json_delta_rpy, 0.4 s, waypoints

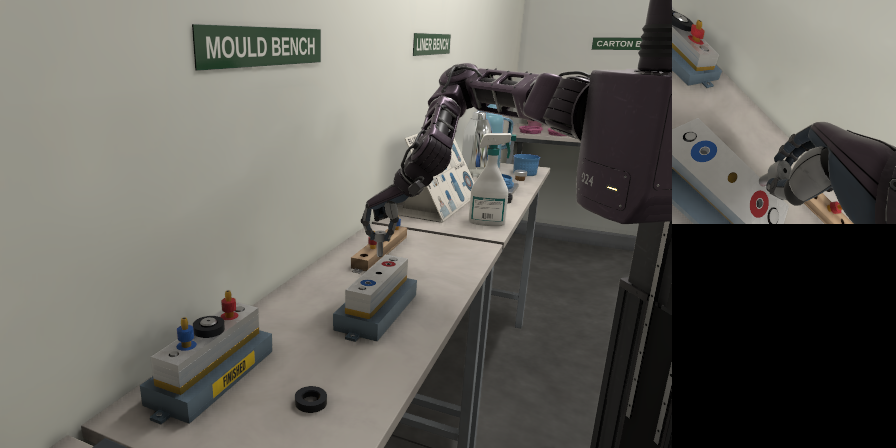R 394 -313 166, 0 -1 -100, 83 -56 0, 19, tips 13 23 104, 20 54 105, 5 57 105, -9 36 47, -18 35 42. Base. Camera 703 755 559, -19 -93 -32, -98 19 0

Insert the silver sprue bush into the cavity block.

{"arm": {"position": {"x": 10.8, "y": 30.8, "z": -16.4}, "rotation": {"roll": 0.4, "pitch": 0.0, "yaw": -0.1}, "grip": 0.06, "thumb": {"thumb_x": 1.4, "thumb_y": 17.5, "thumb_z": -5.9}, "index": {"index_x": -0.7, "index_y": -7.9, "index_z": -2.8}, "middle": {"middle_x": -0.3, "middle_y": -10.4, "middle_z": -3.8}, "ring": {"ring_x": -0.1, "ring_y": 0.2, "ring_z": -0.3}, "little": {"little_x": 0.3, "little_y": 0.0, "little_z": 0.0}}, "base": {"forward": 0.1, "left": 0.1, "turn_left": 0.0}}
